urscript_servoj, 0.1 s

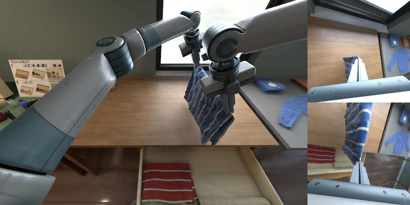R joints 129 37 -113 133 113 -100 82, 416 -276 1113, -2 -47 -89, 6 -88 46, 2. L joints 97 -11 -81 46 89 -70 -114, 762 -251 1112, 28 -42 -86, 6 -89 46, 3. Torso joints 705. Base. Head 0 45. Camera 138 -2 1432, 70 0 -71, 0 -100 0
servoj([2.2450, 0.6496, -1.9729, 2.3162, 1.9713, -1.7445, 1.4357]) # right
rq_move(250) # right
servoj([1.6982, -0.1965, -1.4132, 0.8076, 1.5492, -1.2143, -1.9932]) # left
rq_move(250) # left
set_torso([0.705])
set_base([0.000, 0.000, 0.0000])
set_head([0.0011, 0.7869])

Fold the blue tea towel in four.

servoj([2.2445, 0.6466, -1.9828, 2.3201, 1.9946, -1.7379, 1.4966]) # right
rq_move(255) # right
servoj([1.6837, -0.2319, -1.3929, 0.7685, 1.5566, -1.1986, -2.0632]) # left
rq_move(255) # left
set_base([0.000, 0.000, -0.0003])
set_head([0.0011, 0.7844])
